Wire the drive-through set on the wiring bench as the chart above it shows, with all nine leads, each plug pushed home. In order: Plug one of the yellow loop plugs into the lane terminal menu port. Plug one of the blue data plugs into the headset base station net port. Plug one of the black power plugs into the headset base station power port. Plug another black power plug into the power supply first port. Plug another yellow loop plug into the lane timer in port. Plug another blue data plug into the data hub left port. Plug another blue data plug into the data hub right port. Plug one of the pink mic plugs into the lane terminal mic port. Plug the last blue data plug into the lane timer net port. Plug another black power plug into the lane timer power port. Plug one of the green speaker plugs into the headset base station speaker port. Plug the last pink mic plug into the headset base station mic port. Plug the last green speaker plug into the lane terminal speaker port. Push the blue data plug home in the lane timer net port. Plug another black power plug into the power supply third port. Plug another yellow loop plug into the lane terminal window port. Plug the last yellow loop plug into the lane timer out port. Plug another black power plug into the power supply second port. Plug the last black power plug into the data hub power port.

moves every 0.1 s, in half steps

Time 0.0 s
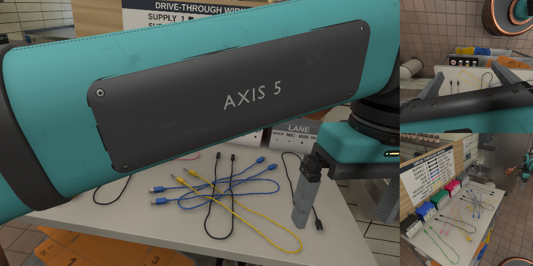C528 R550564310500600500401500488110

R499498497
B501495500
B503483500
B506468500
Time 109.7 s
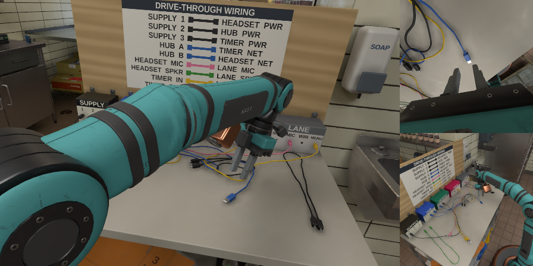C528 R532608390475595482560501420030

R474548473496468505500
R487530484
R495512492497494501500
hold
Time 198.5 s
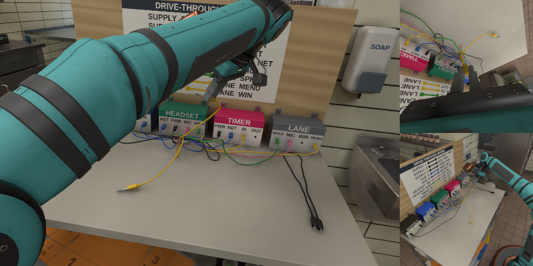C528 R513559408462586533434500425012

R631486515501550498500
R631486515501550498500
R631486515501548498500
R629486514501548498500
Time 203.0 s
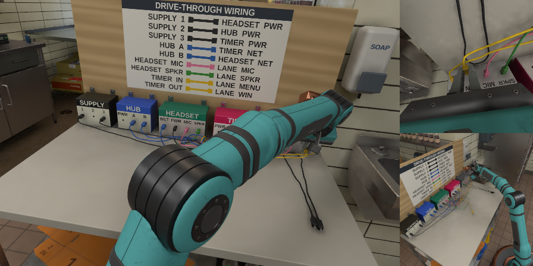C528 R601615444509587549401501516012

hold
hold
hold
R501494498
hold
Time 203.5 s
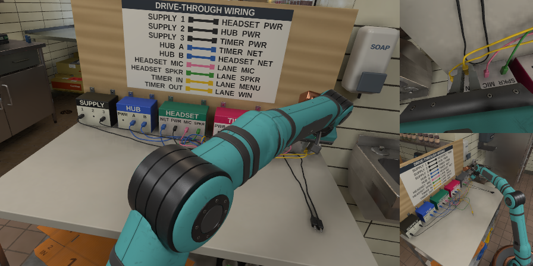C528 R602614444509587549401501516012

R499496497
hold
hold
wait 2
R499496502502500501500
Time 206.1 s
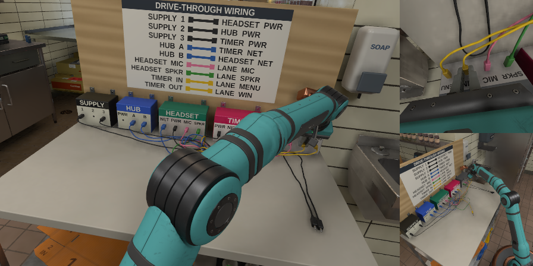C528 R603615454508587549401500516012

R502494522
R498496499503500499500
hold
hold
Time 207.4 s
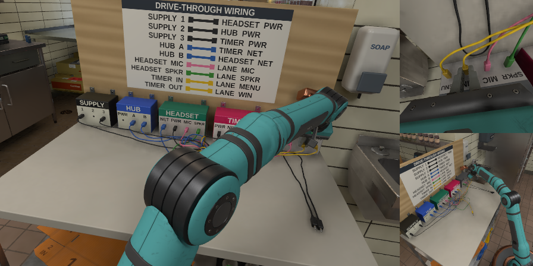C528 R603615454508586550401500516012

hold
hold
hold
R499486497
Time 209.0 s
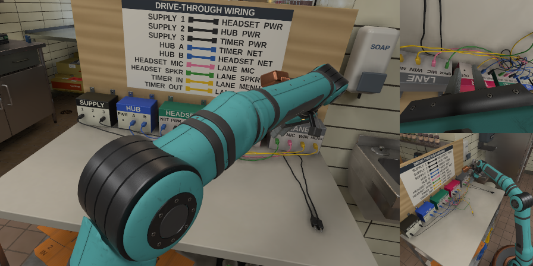C528 R567596433475586544414501449026

R381500447499434502500
R381498447499432502500
R379500446497432501500
R379498446497432501500
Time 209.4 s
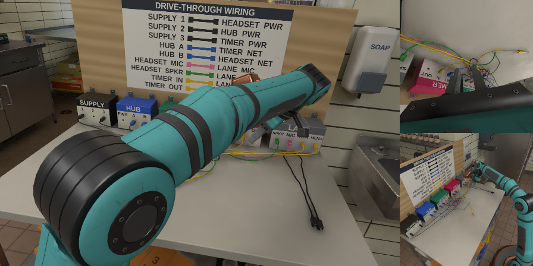C528 R546596423460586530442501419026

R381498447497434501500
R381498447497434501500
R381500447497432501500
R381500447497432501500
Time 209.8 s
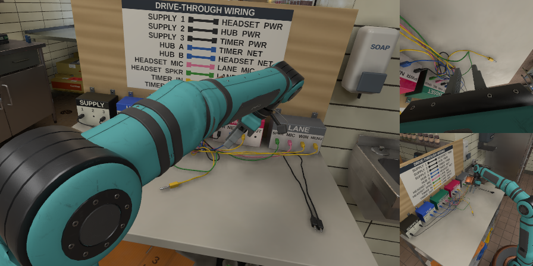C528 R524596414451587510480501402026

R381498447500432500500
R384506446500434500500
R386518446498434499500
R398542453497438501500
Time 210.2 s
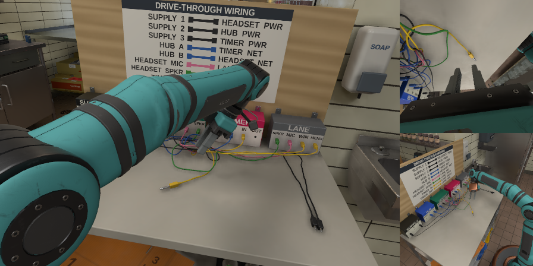C528 R503598404451587490522501402026

R414564461497444501500
R438574472497456501500
R460564481500468500500
R476542489500482500500
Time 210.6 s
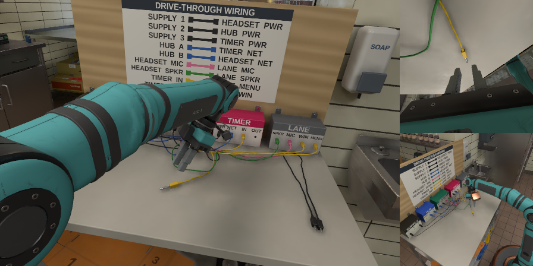C528 R491610399456587475550500413026

hold
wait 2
R499498497
hold
hold
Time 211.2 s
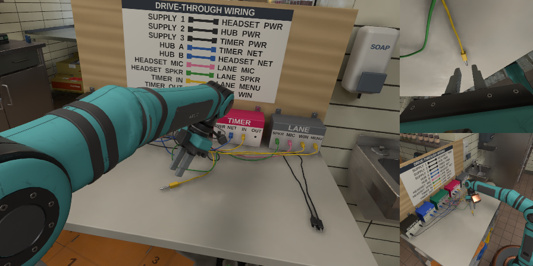C528 R490613398457586474552500415026

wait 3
R496512499
R496526499
R494540498501502498500
R494546498501502498497
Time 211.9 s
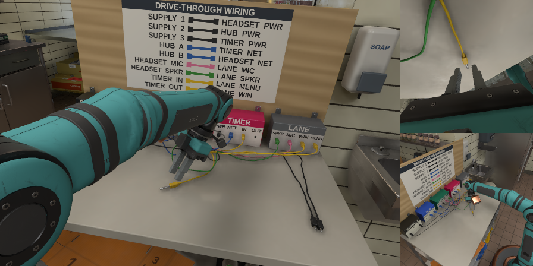C528 R489617399457587474552500415026

R494544498
R496534499500502500500
R497520497
hold
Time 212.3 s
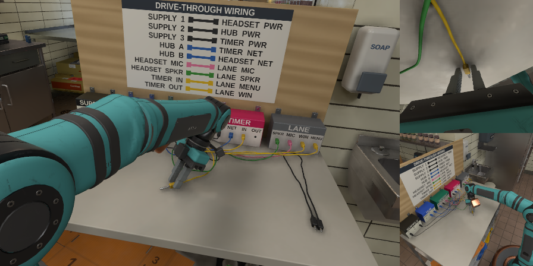C528 R489624399457587474551500414023

hold
hold
R498496499500500500477
hold
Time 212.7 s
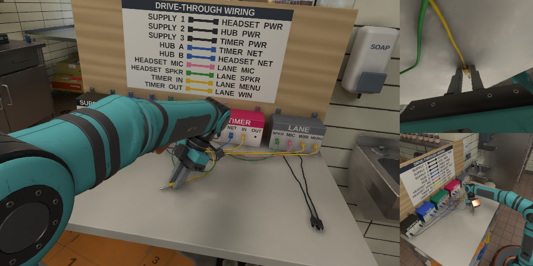C528 R489624398457587474551500414012

hold
R499498497
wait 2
R502476501500504500500
R507450503500510500500
R514416508503516499500
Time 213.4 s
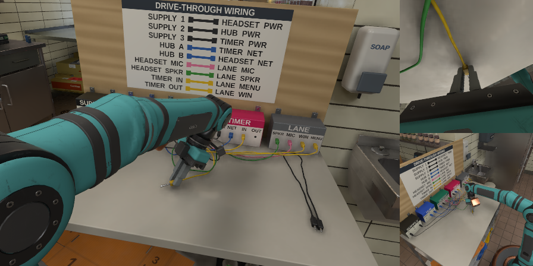C528 R489621399456587475549500413012

R524394511503524499500
R541388516500538500500
R558396522500554500500
R574424526500564500500
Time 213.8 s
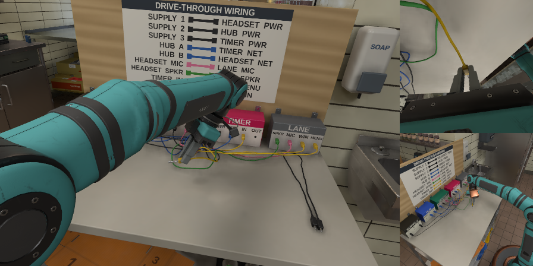C528 R496602402453587486528500404012

R580450526502568501500
R584472525502570501500
R584480525502572501500
R584484525503572499500
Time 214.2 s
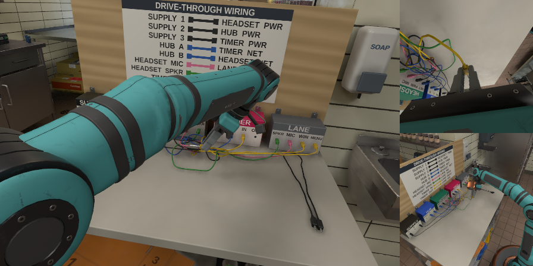C528 R512595407450587507485500401012

R584484527503572499500
R584484527501572498500
R586486528501572498500
R584488534501572498500
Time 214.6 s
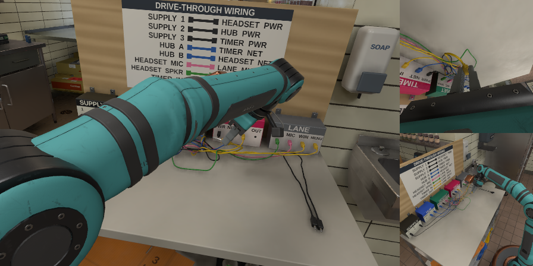C528 R527593412459587528443499418012

R583492542503572499500
R577500557503572499500
R574508571503572499500
R570516586501572498500
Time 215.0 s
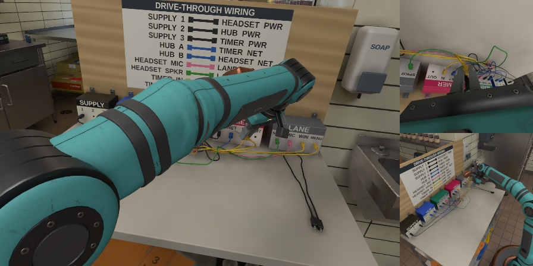C528 R542593422475586543413499451012

R566522597501572498500
R563530605501572496500
R559542605501568496500
R549564591501558496500
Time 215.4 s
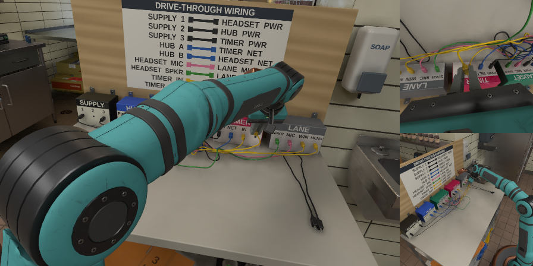C528 R554598440496587549400499494012

R535584573501544496500
R519580546503528499500
R505562526503514499500
R499536508
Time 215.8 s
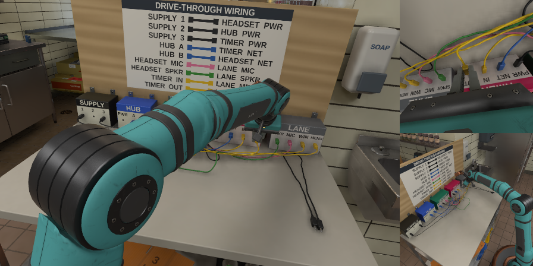C528 R559612451507586550401500515012

R497516501
hold
hold
hold
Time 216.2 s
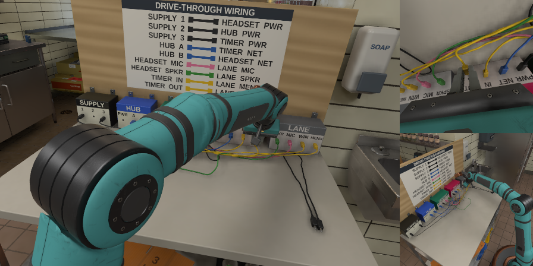C528 R559615451508586550401500516012

R498496499
R501496503
R502496507
R502498511
R502498511501500498500
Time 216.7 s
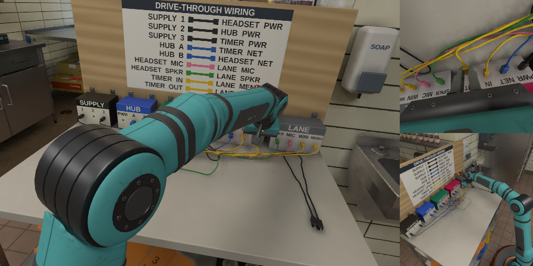C528 R559615453508586550401500516012

R500496511
R500494511
R500496511
R501496515
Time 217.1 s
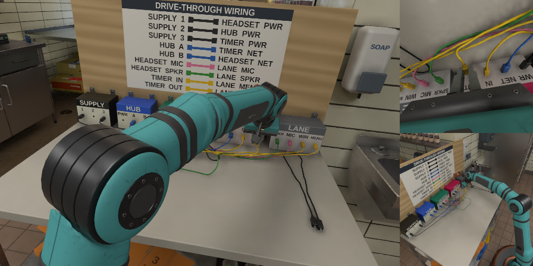C528 R560615454508587549401500515012

R501496520
R501496515
R500494511
R500494511
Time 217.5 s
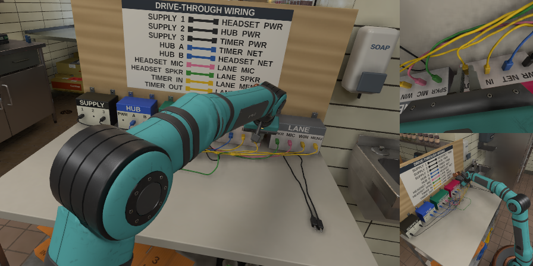C528 R560615457508586550401500516012

R500494513
R500494513
R500494513
R501494515
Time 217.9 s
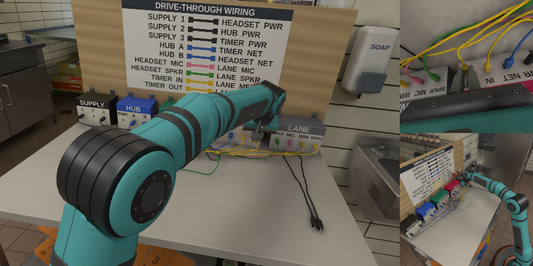C528 R560615459508587549401501516012

R501494515
R500494517
R501494515
R500494517
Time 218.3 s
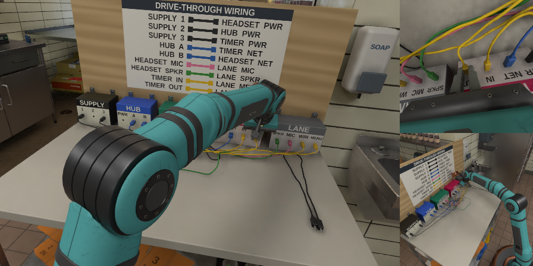C528 R561615461508587548401500516012

R503494520
R498496499503500499500
hold
hold
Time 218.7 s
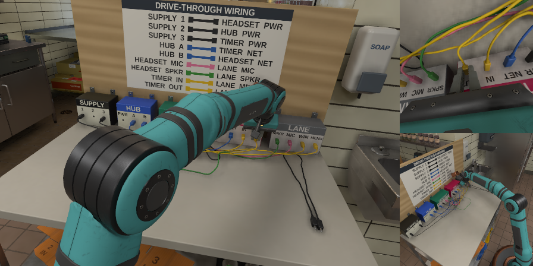C528 R561615461508587548401500516012

hold
hold
hold
R498494499504500500500
R497494497
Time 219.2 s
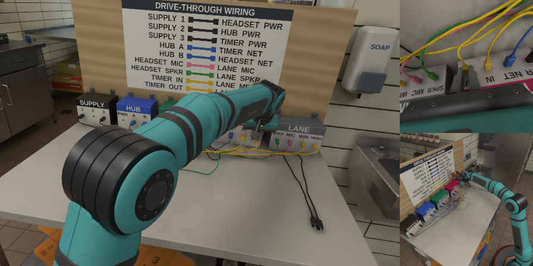C528 R561615461508587549401500516012

R498494495
hold
hold
R498494495500498500511
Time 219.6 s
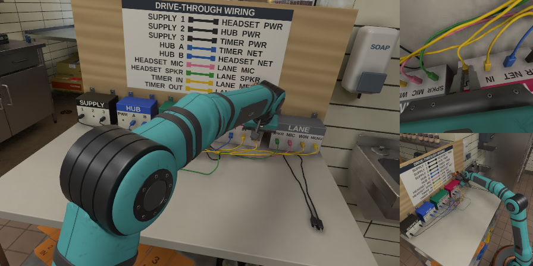C528 R560615461509586550401500516015

hold
R499496497
hold
R500486496
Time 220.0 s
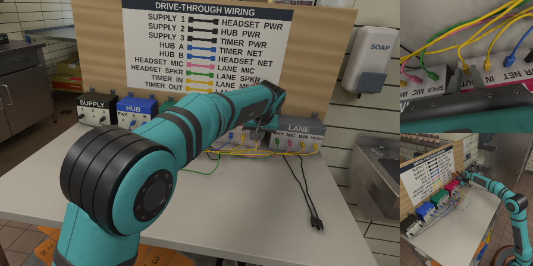C528 R561615461508586550401500516023

R498464489
R496434477500502500500
R494408466500506500500
R499406451500520500500
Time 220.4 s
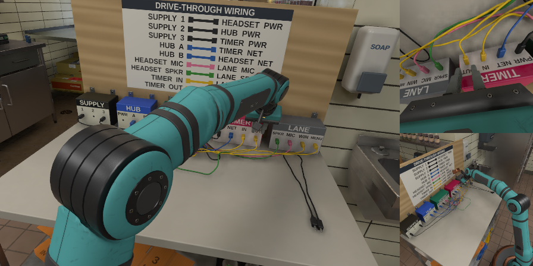C528 R560603456509586549402500518023

R506428438501542498500
R513462430501560498500
R514484428501568498500
R517494427500570500500
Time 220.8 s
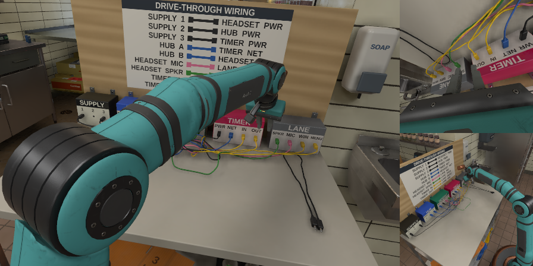C528 R563596444526586543415500552023

R519496428500570500500
R519498428500570500500
R518498430499570497500
R518498430499570497500
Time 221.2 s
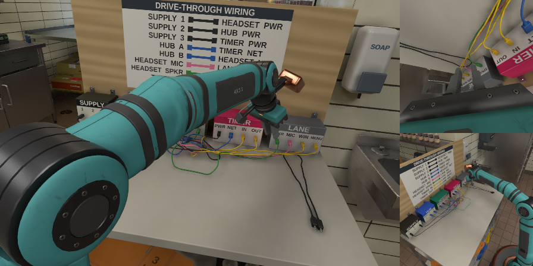C528 R566596432542586528445500583023

R518498430499570497500
R519498428500570500503
R519500428498572499500
R518498430498572499500
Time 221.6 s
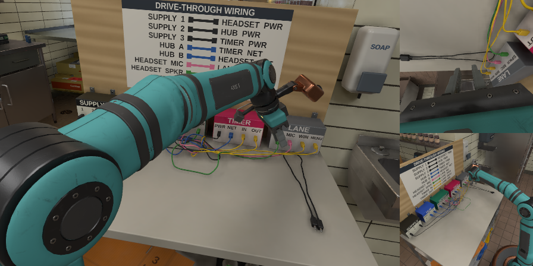C528 R570596419550586508486499599026

R518500430498570499500
R518500430498570499500
R519500428498570499500
R519498428498570499500
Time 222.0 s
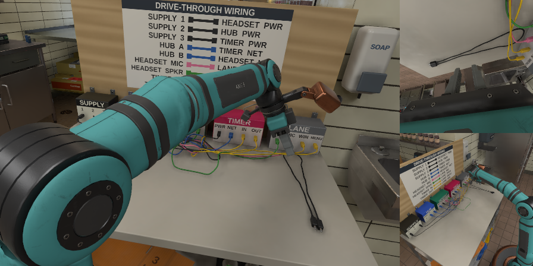C528 R573596407549586486530499595026

R517498427499570502500
R516498429499572502500
R516500429497572501500
R518498430497570501500
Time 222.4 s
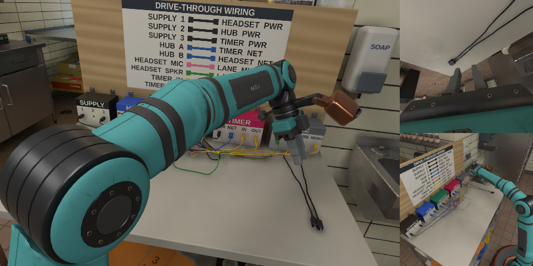C528 R577596394537587466568499573026

R516498429498570499500
R517500427500570500500
R516502429499570502500
R518508430499570502500
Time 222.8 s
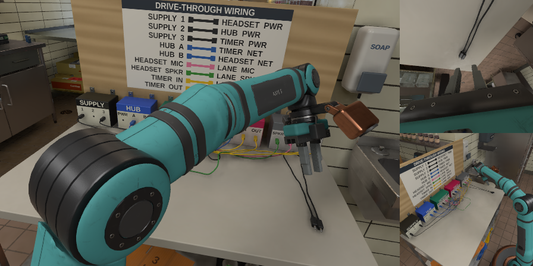C528 R580597381519587454593499537026

R517518432499570502500
R516538434499570502500
R515560437499568502500
R512568447499556502500
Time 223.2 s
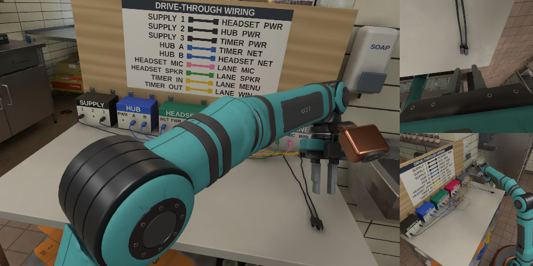C528 R583605370498587451600499494026

R508562462499542502500
R505544476500524500500
R500522489500512500500
hold
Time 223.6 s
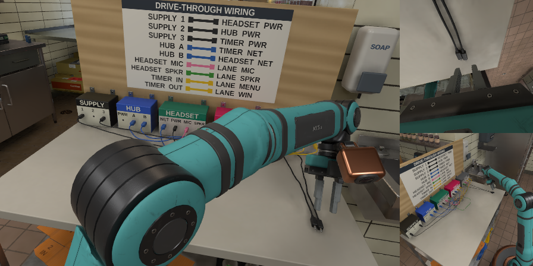C528 R584613366490587451598500479026

hold
hold
R499512497500498500493
R499528497
R498536499
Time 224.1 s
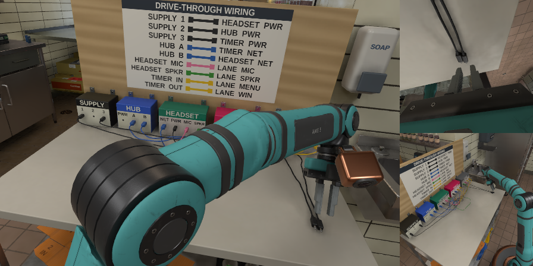C528 R584616366490587451598500479019

R498536499
R497528497
R497520497
R499510497
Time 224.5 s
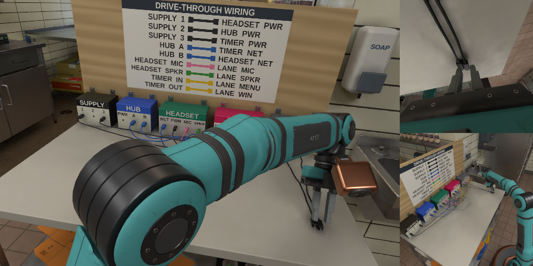C528 R584621366490587451598500479019

R498504499500500500540
R498502499500500500540
R498502499500500500540
R498502499500500500528
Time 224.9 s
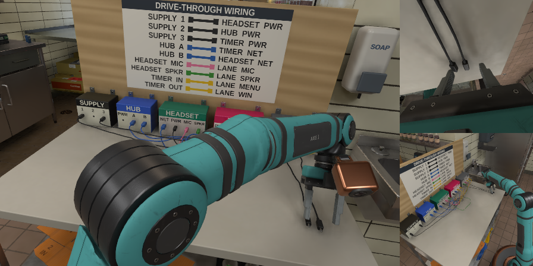C528 R584621366490586451598500480059

hold
R499504497
hold
hold
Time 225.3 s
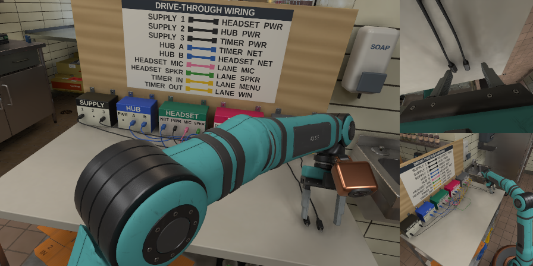C528 R584621366489586451598501480068

R499500497
R501490498
R501480496
R500472496
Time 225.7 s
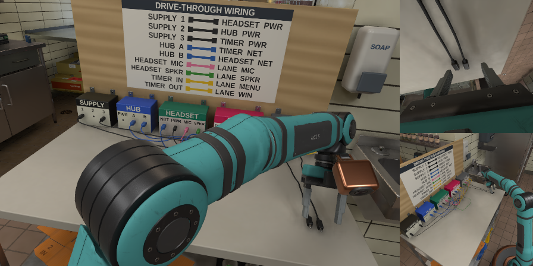C528 R584620366490586451598500479067

R498472495
R497480497
hold
hold
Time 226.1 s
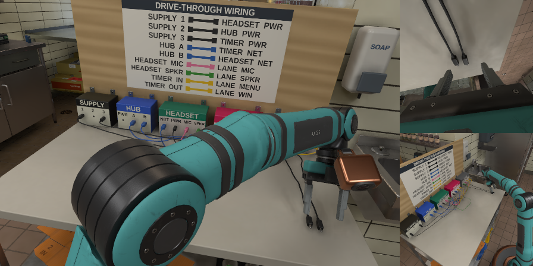C528 R584617366490587451598500479067

hold
R497488497500500500478
R497480497500500500460
R497476497
R499478497
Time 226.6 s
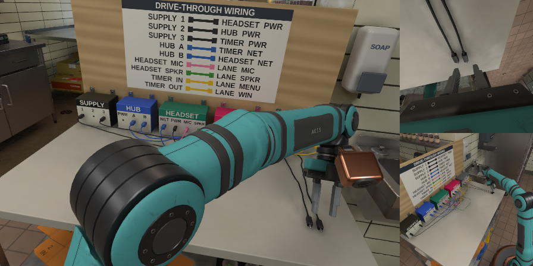C528 R584614366490587451598500480027

hold
hold
hold
R495508485502500501491
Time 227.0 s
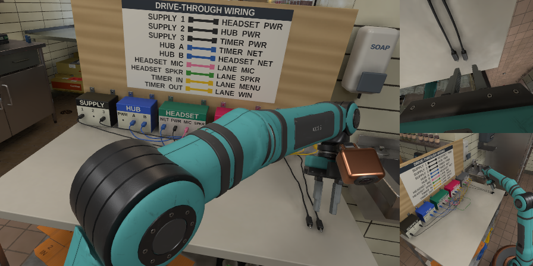C528 R584613366490587451598500480027

R493520472
R493532461
R494542466501502498500
R494542481
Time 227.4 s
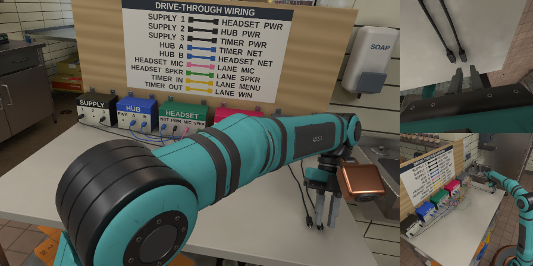C528 R583620360490587452598500479018

R498538499
R503524516
R503510525
R505500527
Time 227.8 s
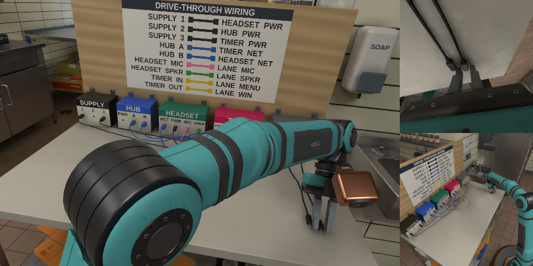C528 R583624363489587451598500479018

R505500527
R504500518
hold
hold
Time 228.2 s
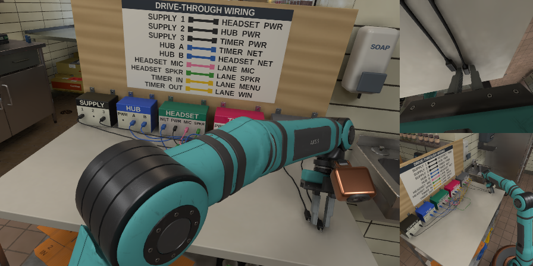C528 R584624366489587451598500479018

hold
R500498504
R502498511500500500482
R500498511
R498498506
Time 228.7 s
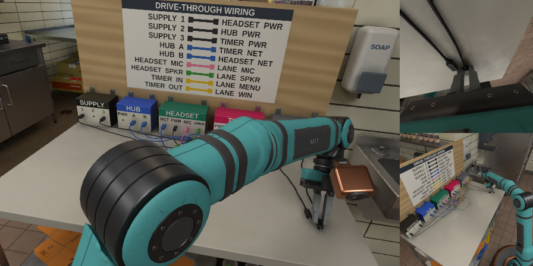C528 R584624368489587451598500479012

hold
hold
hold
hold
hold
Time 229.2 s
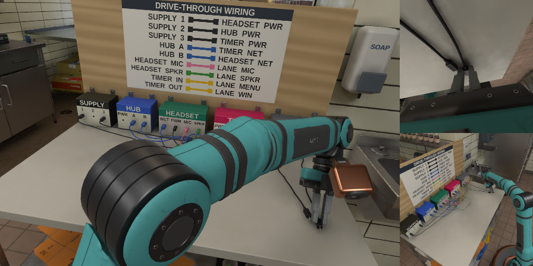C528 R584624368489587451598500479012

R495478496500498500500
R491454496500496500500
R482418497501490498500
R468396499501484498500
